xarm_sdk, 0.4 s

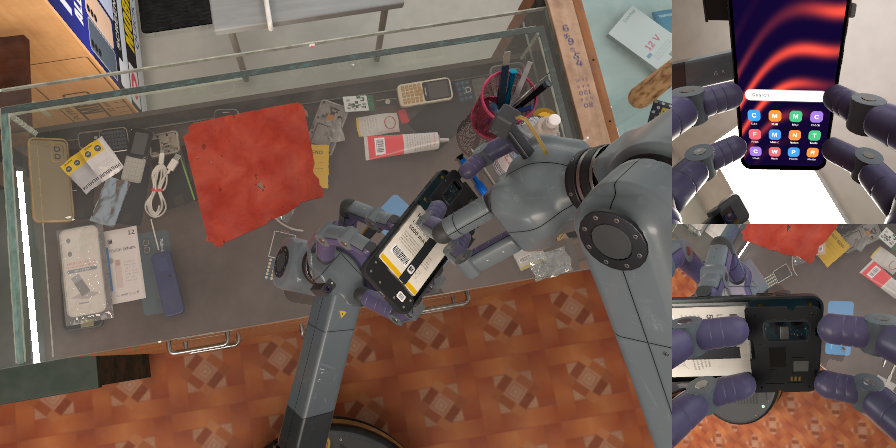R 615 266 1286, -19 43 -88, 97 -6 -23, 43, tips 22 -31 156, 22 31 156, -22 31 156, -22 -30 156. L 529 282 1277, 20 -43 88, 15 90 40, 55, tips 22 36 170, 22 -38 171, -22 -38 171, -22 40 171. Camera 406 292 1952, 17 11 -98, 58 -81 1
right.set_servo_cartesian([615.4, 266.1, 1286.3, -165.2, -23.9, 80.6])
right.set_gripper_position(240)
right.move_thumb(22.1, -31.0, 155.9)
right.move_index(22.1, 30.9, 155.8)
right.move_middle(-22.1, 30.9, 156.1)
right.move_ring(-22.1, -30.3, 156.1)
left.set_servo_cartesian([529.4, 281.8, 1276.9, 24.5, 14.0, -3.2])
left.set_gripper_position(310)
left.move_thumb(22.0, 36.1, 170.5)
left.move_index(22.1, -38.3, 170.5)
left.move_middle(-22.1, -38.4, 170.7)
left.move_ring(-22.1, 40.0, 170.9)

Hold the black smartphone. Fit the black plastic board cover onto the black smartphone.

right.set_servo_cartesian([614.2, 270.6, 1275.2, -165.2, -23.9, 80.6])
right.set_gripper_position(156)
right.move_thumb(22.1, -28.0, 154.8)
right.move_index(22.1, 26.1, 153.9)
right.move_middle(-22.1, 25.1, 154.4)
right.move_ring(-22.1, -25.0, 154.3)
left.set_servo_cartesian([529.3, 281.6, 1277.4, 24.5, 13.9, -3.2])
left.set_gripper_position(226)
left.move_thumb(22.1, 9.7, 160.0)
left.move_index(22.1, 2.2, 153.5)
left.move_middle(-22.1, 2.1, 154.2)
left.move_ring(-22.1, -2.5, 153.4)
